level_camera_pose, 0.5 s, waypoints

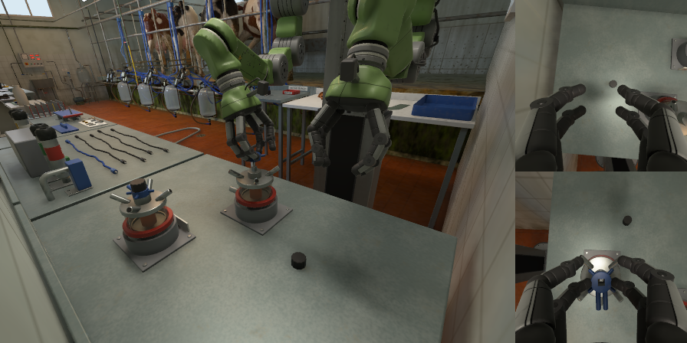R -7 204 528, 33 91 -25, -60 0 -80, 49, tips 18 -32 146, 18 32 146, -18 22 145, -18 -22 145. L 131 166 362, -24 91 -33, -80 0 60, 46, tips 19 31 147, 18 -30 147, -18 -31 146, -18 31 146. Base. Camera 383, -2 44 90, 100 4 0
R498551382533591475440500420049t500500500i500500500m500500500r500500500 L533541341476591467420500560046t500500500i500500500m500500500r500500500 B500500500

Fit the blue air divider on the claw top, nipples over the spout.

R498553382530592476440499420049m500485494r500515494 L533541340476591467420500560046
